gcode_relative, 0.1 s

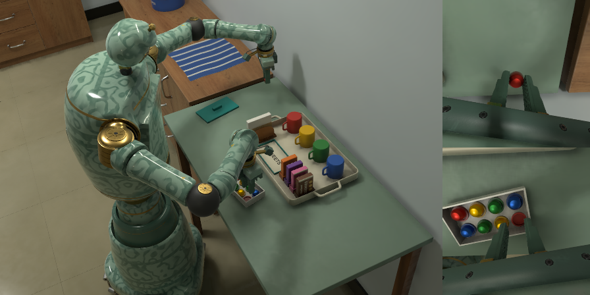R 447 -139 862, 1 0 -100, 61 -79 1, 27. L 526 440 900, 1 1 -100, -19 98 1, 23. Base. Camera 526 -1292 2110, -10 73 -67, 99 4 -10

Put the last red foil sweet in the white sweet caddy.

T1 G91 G1 X-0.4 Y-25.0 Z0.3
T2 G91 G1 X-3.3 Y-25.1 Z8.0 A-0.2 B-0.1 C-5.4 S20.7
